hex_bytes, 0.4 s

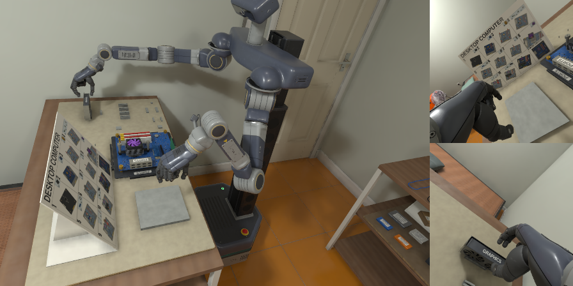R -571 667 1228, 0 100 0, -94 0 -34, 42, tips 15 18 124, 24 75 125, 6 76 125, -10 40 66, -21 39 60. L -57 617 636, 0 100 0, 94 0 34, 40, tips 15 -9 124, 15 -84 126, 6 -44 74, -10 -40 66, -21 -39 60. Base. Camera 797, 8 58 81, 99 -14 0

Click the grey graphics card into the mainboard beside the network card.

80F7FE8188008008008EF800800800800800800800800800800800800800800800800800800800800800960800800800800800800800800800800800800800800800800800800
